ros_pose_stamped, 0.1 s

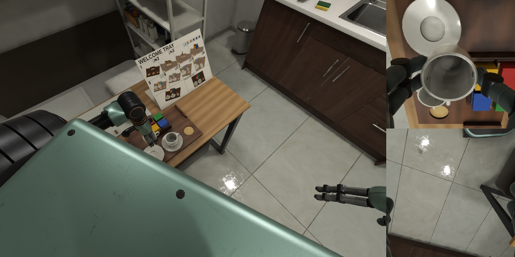R 317 -321 341, 0 0 -100, 0 100 0, 126, tips 0 -75 146, 12 74 147, -12 74 147. L 299 354 142, 0 -1 -100, 45 89 -1, 49, tips 0 33 145, 12 -33 146, -12 -34 146. Base. Camera 114 36 802, 42 21 -88, 46 -89 0
right_pose: {position: {x: 0.3166, y: -0.3205, z: 0.3407}, orientation: {x: 0.000, y: -1.000, z: 0.002, w: 0.002}}
right_gripper: {position: 0.1261}
right_thumb: {thumb_x: 0.0000, thumb_y: -0.0749, thumb_z: 0.1456}
right_index: {index_x: 0.0115, index_y: 0.0736, index_z: 0.1467}
right_middle: {middle_x: -0.0115, middle_y: 0.0736, middle_z: 0.1467}
left_pose: {position: {x: 0.2992, y: 0.3540, z: 0.1424}, orientation: {x: -0.231, y: -0.973, z: 0.004, w: 0.000}}
left_gripper: {position: 0.0493}
left_thumb: {thumb_x: 0.0000, thumb_y: 0.0330, thumb_z: 0.1453}
left_index: {index_x: 0.0115, index_y: -0.0330, index_z: 0.1462}
left_middle: {middle_x: -0.0115, middle_y: -0.0337, middle_z: 0.1464}
base: {forward: 0.0000, left: 0.0000, turn_left: 0.000}

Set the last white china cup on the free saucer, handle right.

right_pose: {position: {x: 0.3113, y: -0.3284, z: 0.3401}, orientation: {x: 0.000, y: -1.000, z: 0.000, w: 0.001}}
left_pose: {position: {x: 0.2964, y: 0.3491, z: 0.1457}, orientation: {x: -0.231, y: -0.973, z: 0.001, w: -0.001}}
left_gripper: {position: 0.0343}
left_thumb: {thumb_x: 0.0000, thumb_y: 0.0199, thumb_z: 0.1420}
left_index: {index_x: 0.0115, index_y: -0.0221, index_z: 0.1443}
left_middle: {middle_x: -0.0115, middle_y: -0.0234, middle_z: 0.1441}
base: {forward: -0.0197, left: -0.0305, turn_left: 0.048}
